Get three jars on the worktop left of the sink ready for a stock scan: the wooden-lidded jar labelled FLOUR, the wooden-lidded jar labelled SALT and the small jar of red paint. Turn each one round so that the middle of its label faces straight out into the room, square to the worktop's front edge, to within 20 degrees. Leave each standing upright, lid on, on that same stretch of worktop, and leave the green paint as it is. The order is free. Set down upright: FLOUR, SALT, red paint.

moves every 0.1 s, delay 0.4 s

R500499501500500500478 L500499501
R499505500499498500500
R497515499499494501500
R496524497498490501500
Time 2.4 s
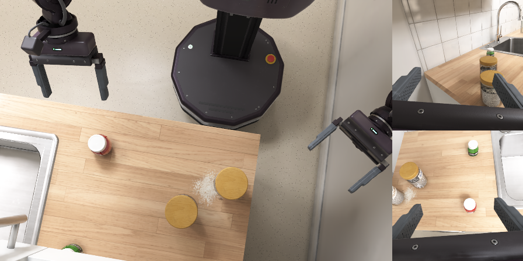C582 R437693294502573432401509506110e408661408 L569708259424507436438521576110e639723374

R494532495497487501500
R492538494496484501500
R491542494496483502500
R491544494496482502500
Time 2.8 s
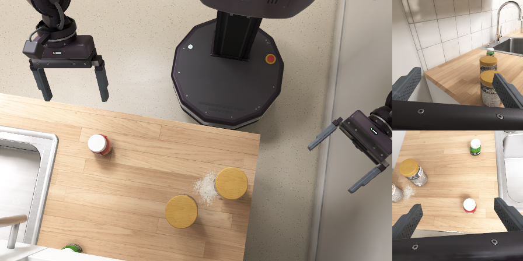C582 R436697294506573432400508500106e409661410 L569708259424507436438521576110e639723374

R491545494496482501500 L501500501
R491545495496482500500
R491544495495482501500
R492541495496483501500
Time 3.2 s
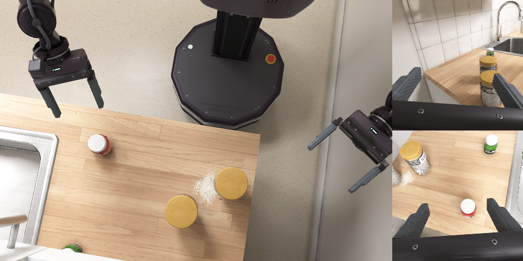C582 R433714290521570431403506476088e412659414 L569708259424507436438521576110e639723374

R494537496497486500500
R495530497497489500500
R496522498497491500500
R498512500498494500500
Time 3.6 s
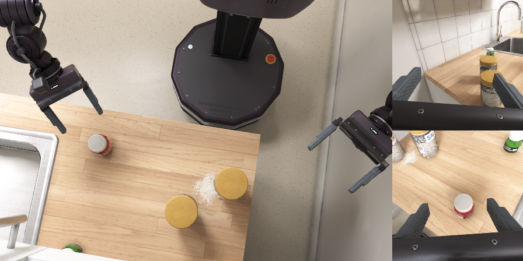C582 R428736287541565436415502447088e405662403 L569708259424507436438521576110e639723374

R500504501
hold
hold
hold
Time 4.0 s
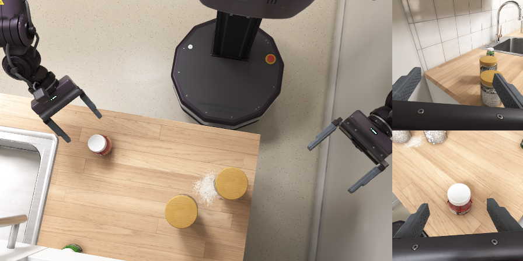C582 R426747286550563440424500436088e402666395 L569708259424507436438521576110e639723374

hold
hold
R501498501
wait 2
R502500500
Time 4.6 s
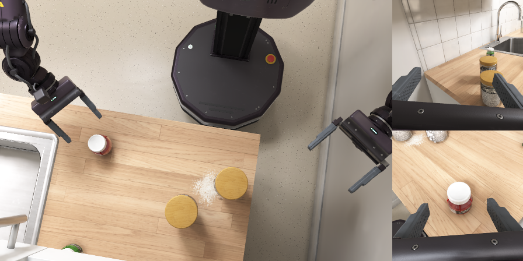C582 R426747286550563440424500436088e402666395 L569708259424507436438521576110e639723374

R503505497500496500500
R505512493500492500500
R509520488500488500500
R513525485500486501500
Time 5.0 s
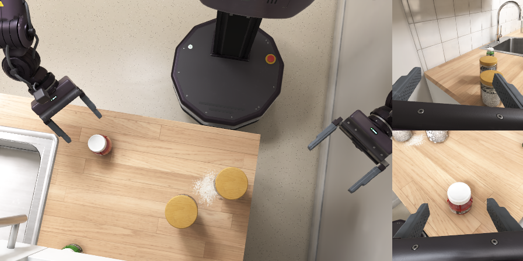C582 R426747286550563440424500436088e402666395 L569708259424507436438521576110e639723374

R515525485500488501500
R514521488500492500500
R512515493500495500500
R508510497
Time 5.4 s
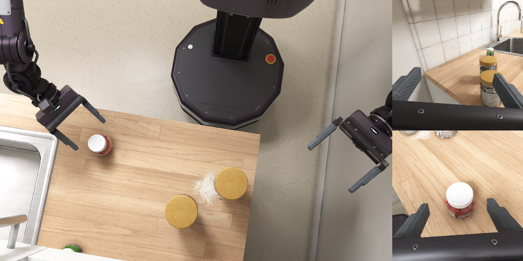C582 R430755281560563450435500424088e400674384 L569708259424507436438521576110e639723374

R504505499500499501500
hold
R501499500500500500500
R501498500500500500460
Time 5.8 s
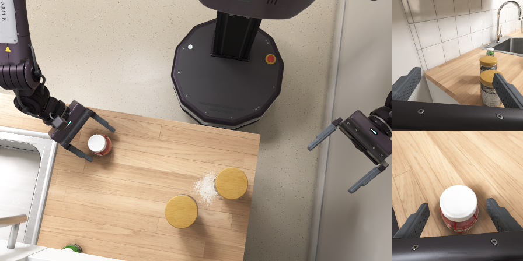C582 R435763277564563455442500418088e399680376 L569708259424507436438521576110e639723375

R501498500500500500460
R501499501500500500460
hold
R501499501500500500466
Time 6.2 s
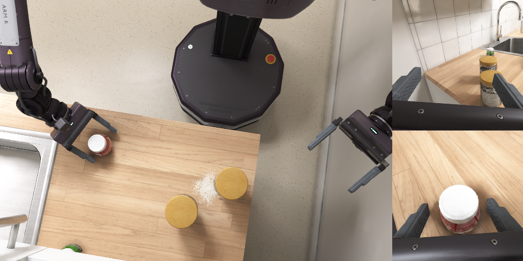C582 R435763276564563456443500418088e399681375 L569708259424507436438521576110e639723375

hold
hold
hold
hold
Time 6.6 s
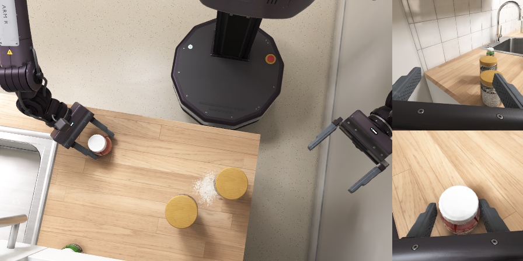C582 R435763276564563456443500418055e399681375 L569708259424507436438521576110e639723375

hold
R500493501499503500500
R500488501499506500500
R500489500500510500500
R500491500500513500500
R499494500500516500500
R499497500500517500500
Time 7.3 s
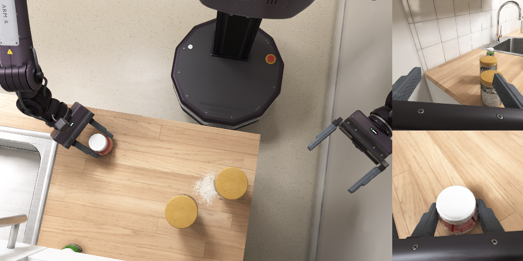C582 R435762276562563454440500420055e399679378 L569708259424507436438521576110e639723375

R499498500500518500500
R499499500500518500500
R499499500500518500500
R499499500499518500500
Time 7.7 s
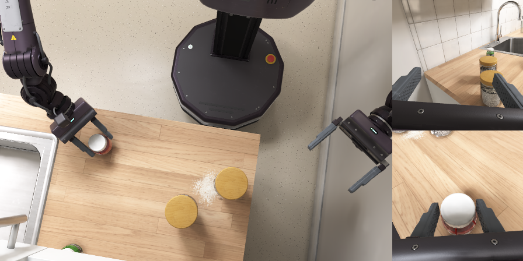C582 R435758276551563442425500434056e399675384 L569708259424507436438521576110e639723375

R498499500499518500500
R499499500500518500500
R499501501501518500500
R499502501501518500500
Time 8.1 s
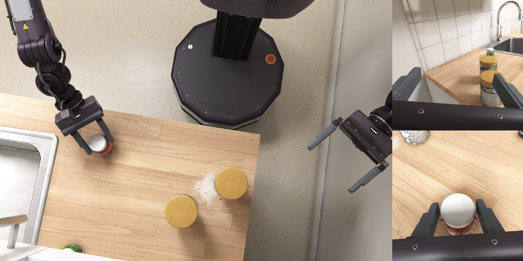C582 R434758275536563432411500454055e400672386 L569708259424507436438521576110e639723374

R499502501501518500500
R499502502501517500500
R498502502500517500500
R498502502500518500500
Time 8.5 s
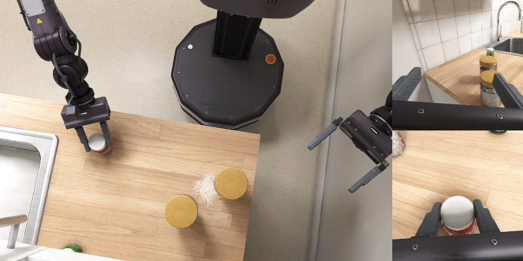C582 R433758275516563424402500480047e400672387 L569708259424507436438521576110e639723374

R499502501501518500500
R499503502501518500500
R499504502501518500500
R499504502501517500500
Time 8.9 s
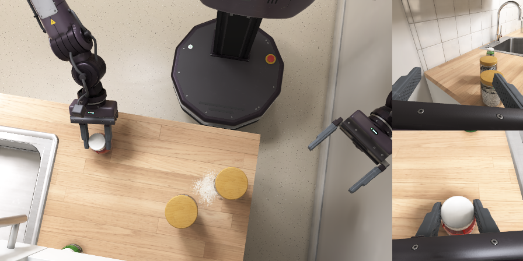C582 R432758275494562422400500507047e400674385 L569708259424507436438521576110e639723374

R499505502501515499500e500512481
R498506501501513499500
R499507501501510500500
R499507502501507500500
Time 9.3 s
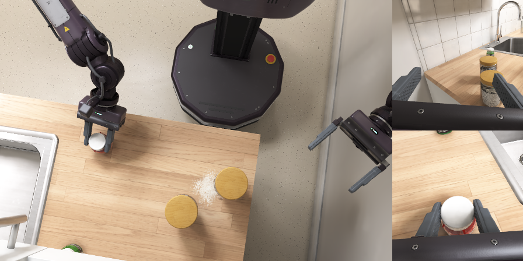C582 R432758275473562427406500535047e399680379 L569708259424507436438521576110e639723374

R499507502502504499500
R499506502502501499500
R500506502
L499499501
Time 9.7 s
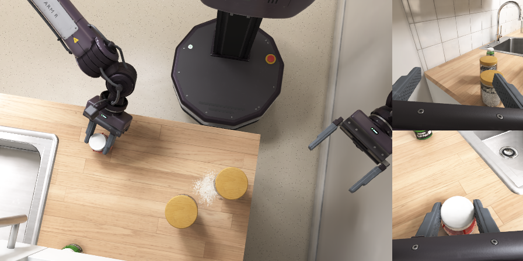C582 R431758275458562433415500553047e400684372 L569708259424507436438521576110e639723374

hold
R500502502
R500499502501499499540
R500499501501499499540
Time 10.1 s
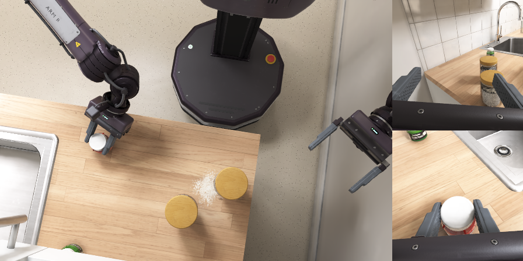C582 R431758275456562435418500557047e400686370 L569708259424507436438521576110e639723374

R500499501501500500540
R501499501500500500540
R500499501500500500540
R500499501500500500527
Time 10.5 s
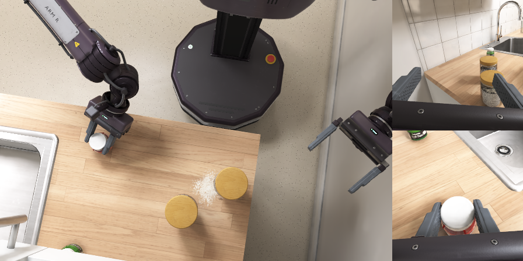C582 R431758275456563436417500556047e400686370 L569708259424507436438521576110e639723374

hold
hold
R500500501500499500500
R501501501500496500500
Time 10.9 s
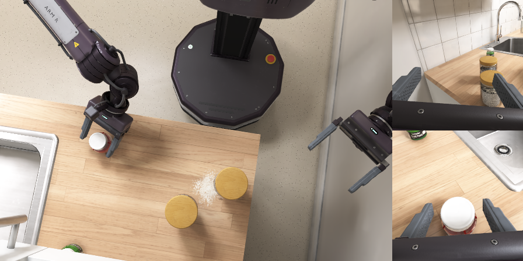C582 R431757276456563436417500556082e400686370 L569708259424507436438521576110e639723374

R502502501500492500500
R501503501500489500500
R501504501500487500500
R502505501500484500500
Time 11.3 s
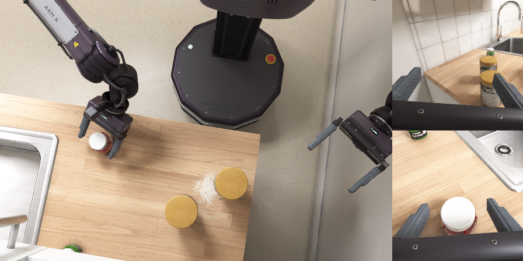C582 R431758275457563435417500555088e400686370 L569708259424507436438521576110e639723374

R503505501499483500500
R503504500499483500500
R503505501500483500500
R502505501500485500500
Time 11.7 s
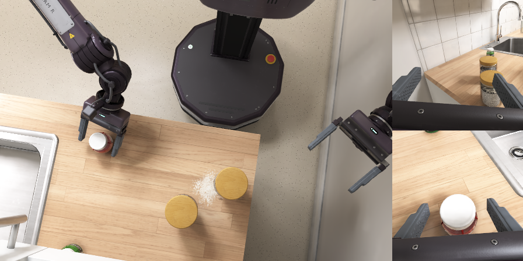C582 R432760275469564429408500540088e399682376 L569708259424507436438521576110e639723374

R502503501500488500500
R502502501500490500500
R501502501500493500500
hold
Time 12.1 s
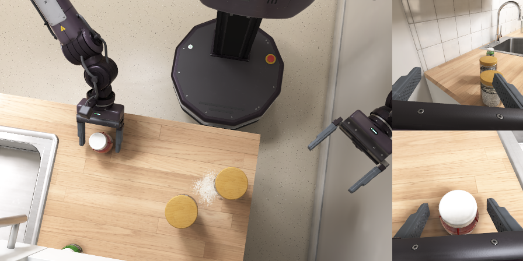C582 R433762275488563423401500515088e399678381 L569708259424507436438521576110e639723374

hold
R501499501
R501499501499500500460
R501499501499500500460
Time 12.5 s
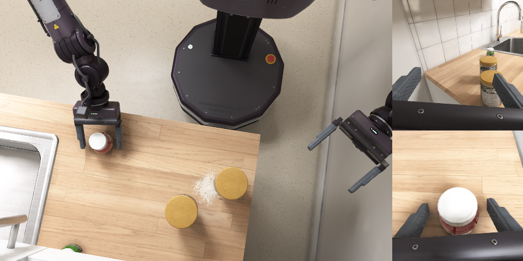C582 R433763275498563423400500502088e399676383 L569708259424507436438521576110e639723374

R500500502500500500460
hold
hold
R501499501500500500468
hold
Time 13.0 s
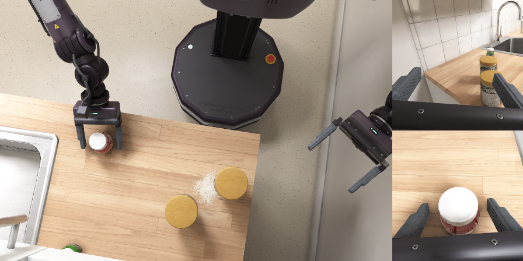C582 R433763275498563422400500502088e399676383 L569708259424507436438521576110e639723374

hold
R500499500
hold
hold
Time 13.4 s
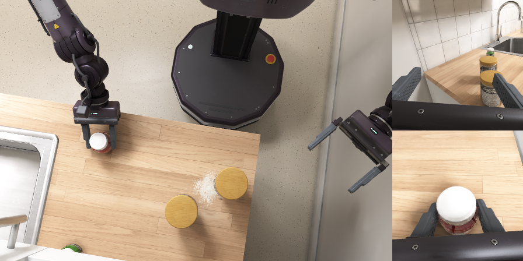C582 R433763276499563422400500502055e399676383 L569708259424507436438521576110e639723374

hold
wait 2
R501493501500502500500
R500488501500504500500
R500488501500508500500
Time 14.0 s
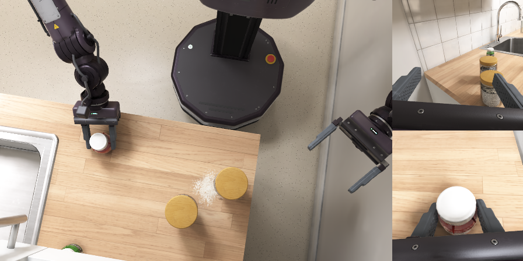C582 R433763275499563422400500502055e399676383 L569708259424507436438521576110e639723374

R499491501500511500500
R500493501500513500500
R499496501500515500500
R499498501499516500500
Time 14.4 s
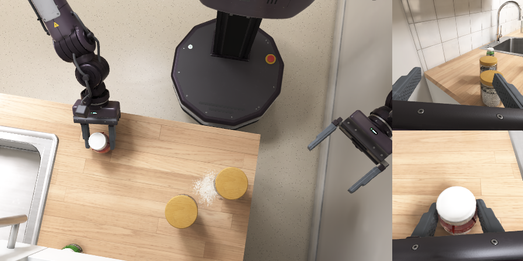C582 R433760275495563423400500506055e400675384 L569708259424507436438521576110e639723374

R499499501499516500500
R499501502500516500500
R499501502501515500500
R499501502500514500500
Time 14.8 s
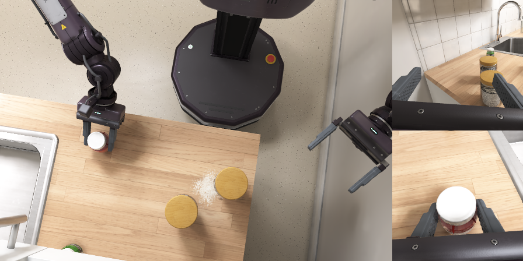C582 R432758275477563426405500530055e399679380 L569708259424507436438521576110e639723374

R499501502500512501500
R500501502500509501500
R500501502500506500500e503507486
R500500502500503500500
